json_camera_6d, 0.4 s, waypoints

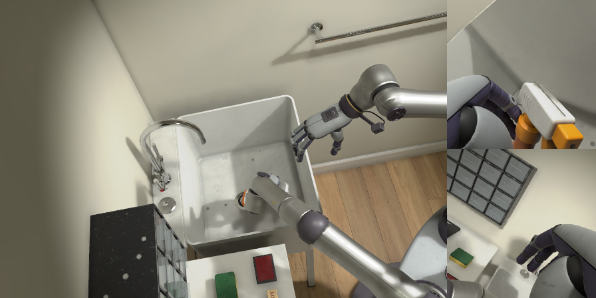R 248 10 1271, -2 64 77, -99 11 -12, 80, tips 16 3 137, 27 100 138, 6 100 138, -16 100 134. L 192 172 1858, 15 43 89, -28 88 -38, 21, tips 16 -31 136, 24 -69 138, 6 -69 138, -13 -65 132. Camera 1864, -16 -51 -84
{"right": {"position": [0.248, 0.010, 1.271], "rotation": [0.160, 0.763, -0.626, -0.987, 0.109, -0.119], "gripper": 0.080, "thumb": [0.016, 0.003, 0.137], "index": [0.027, 0.100, 0.138], "middle": [0.006, 0.100, 0.138], "ring": [-0.016, 0.100, 0.134]}, "left": {"position": [0.192, 0.172, 1.858], "rotation": [0.950, 0.190, -0.248, -0.276, 0.881, -0.384], "gripper": 0.021, "thumb": [0.016, -0.031, 0.136], "index": [0.024, -0.069, 0.138], "middle": [0.006, -0.069, 0.138], "ring": [-0.013, -0.065, 0.132]}}

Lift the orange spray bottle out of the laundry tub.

{"right": {"position": [0.245, -0.007, 1.314], "rotation": [0.095, 0.622, -0.777, -0.995, 0.056, -0.076], "gripper": 0.084, "thumb": [0.016, 0.001, 0.137], "index": [0.027, 0.101, 0.138], "middle": [0.005, 0.102, 0.138], "ring": [-0.016, 0.101, 0.134]}, "left": {"position": [0.204, 0.152, 1.778], "rotation": [0.903, 0.104, -0.416, -0.261, 0.903, -0.341], "gripper": 0.006, "thumb": [0.020, -0.058, 0.127], "index": [0.023, -0.054, 0.133], "middle": [0.005, -0.058, 0.133], "ring": [-0.013, -0.065, 0.132]}}
